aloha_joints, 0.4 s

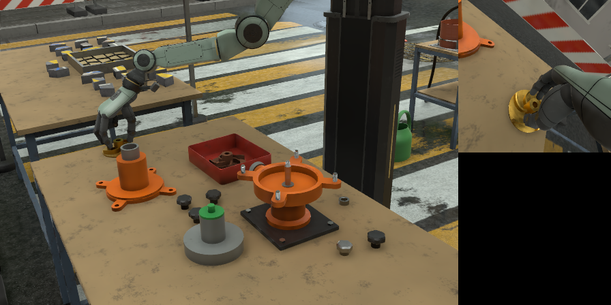R joints 46 32 51 20 -51 -34, 605 -447 819, 0 0 -100, 94 -35 0, 48, tips 19 22 149, 31 90 150, 8 90 150, -13 48 80. Torso joints 734. Base. Camera 1483 853 1440, -66 -62 -41, -67 74 -5
[0.807, 0.561, 0.894, 0.344, -0.883, -0.588, 0.42, 0.019, 0.022, 0.149, 0.031, 0.090, 0.150, 0.008, 0.090, 0.150, -0.013, 0.048, 0.080, 0.734, 0.000, 0.000, 0.000]

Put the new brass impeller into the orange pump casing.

[0.812, 0.570, 0.878, 0.350, -0.877, -0.599, 0.42, 0.019, 0.022, 0.149, 0.031, 0.089, 0.150, 0.008, 0.090, 0.150, -0.013, 0.048, 0.079, 0.734, 0.000, 0.000, 0.000]
